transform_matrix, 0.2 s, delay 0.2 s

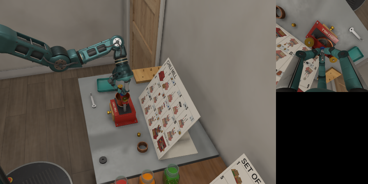R 584 -177 167, -1 0 -100, 16 99 0, 9, tips 0 -12 152, 12 7 152, -10 6 152. Base. Camera 73 -986 1025, 44 59 -67, 82 -58 3
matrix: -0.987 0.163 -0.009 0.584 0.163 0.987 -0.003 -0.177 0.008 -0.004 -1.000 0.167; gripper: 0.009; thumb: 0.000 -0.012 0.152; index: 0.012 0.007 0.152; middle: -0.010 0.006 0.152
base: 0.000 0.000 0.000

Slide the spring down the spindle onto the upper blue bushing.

matrix: -0.987 0.163 -0.009 0.584 0.163 0.987 -0.003 -0.177 0.008 -0.004 -1.000 0.168; gripper: 0.014; thumb: 0.000 -0.015 0.152; index: 0.015 0.009 0.152; middle: -0.013 0.007 0.152
